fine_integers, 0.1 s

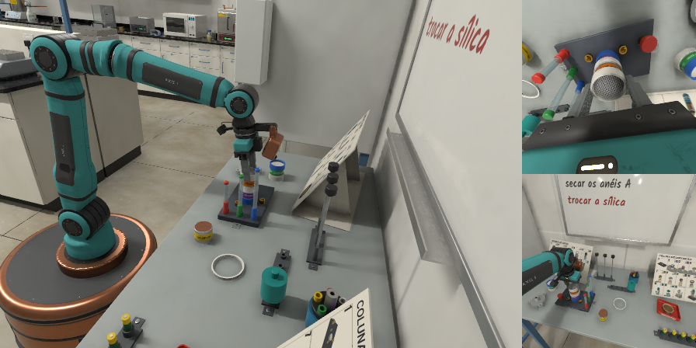R 699 0 123, 15 -1 -99, 7 100 0, 58. Camera 855 -831 588, -12 87 -49, 98 18 7
69935,-13,12274,1053,29877,-39,5815

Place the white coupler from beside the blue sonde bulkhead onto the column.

69921,-11,12246,1054,29875,-31,7815
